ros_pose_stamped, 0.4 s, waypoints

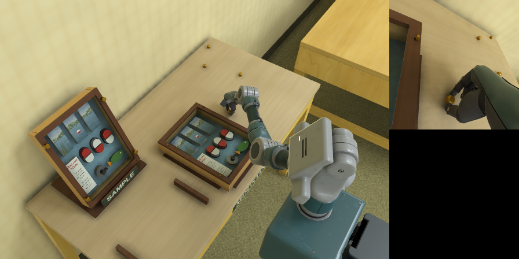R 591 -565 17, -1 0 -100, 87 -50 -1, 6, tips 15 32 125, 15 61 126, 6 43 75, -10 40 66, -21 39 60. Base. Camera 31 494 1326, 37 -52 -77, -81 -58 0
pose: {position: {x: 0.5905, y: -0.5655, z: 0.0169}, orientation: {x: -0.866, y: -0.500, z: 0.003, w: 0.003}}
gripper: {position: 0.0058}
thumb: {thumb_x: 0.0151, thumb_y: 0.0315, thumb_z: 0.1247}
index: {index_x: 0.0153, index_y: 0.0613, index_z: 0.1257}
middle: {middle_x: 0.0063, middle_y: 0.0433, middle_z: 0.0746}
ring: {ring_x: -0.0103, ring_y: 0.0402, ring_z: 0.0660}
little: {little_x: -0.0210, little_y: 0.0390, little_z: 0.0597}
base: {forward: 0.0000, left: 0.0000, turn_left: 0.000}

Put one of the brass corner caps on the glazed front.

pose: {position: {x: 0.5909, y: -0.5654, z: 0.0255}, orientation: {x: -0.865, y: -0.501, z: 0.000, w: 0.003}}
gripper: {position: 0.0000}
thumb: {thumb_x: 0.0160, thumb_y: 0.0443, thumb_z: 0.1207}
index: {index_x: 0.0176, index_y: 0.0496, index_z: 0.1214}
middle: {middle_x: 0.0063, middle_y: 0.0435, middle_z: 0.0695}
ring: {ring_x: -0.0102, ring_y: 0.0401, ring_z: 0.0609}
little: {little_x: -0.0203, little_y: 0.0401, little_z: 0.0553}
base: {forward: 0.0000, left: -0.0003, turn_left: 0.000}
